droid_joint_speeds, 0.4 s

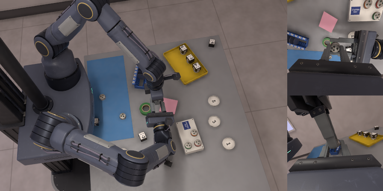R joints 31 70 18 92 53 66 40, 459 -39 156, -1 100 2, 97 1 -25, 31. L joints -35 53 -6 88 -16 50 43, 460 -45 176, 0 -1 -100, 0 -100 1, 27. Torso joints 585. Base. Camera 404 -659 1326, 0 49 -87, 99 -13 -7

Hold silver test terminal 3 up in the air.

[0.00, 0.00, 0.00, 0.00, 0.00, 0.01, 0.00, 0.84, 0.00, 0.00, 0.00, -0.01, 0.00, 0.00, 0.00, 0.83, 0.000, 0.000, -0.056, 0.000]
